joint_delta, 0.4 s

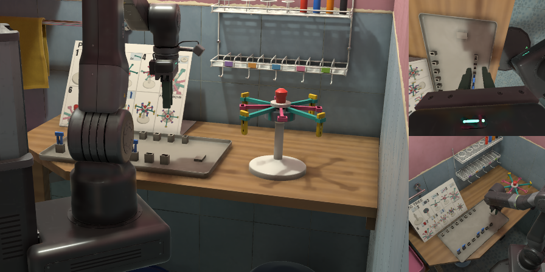R joints -55 16 104 -1 60 87, 322 253 184, 1 0 -100, -53 -85 0, 24. Torso joints 421. Base. Camera -300 -1207 609, 43 85 -31, 90 -45 1

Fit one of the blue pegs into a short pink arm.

R369574529509396713500 B500500500
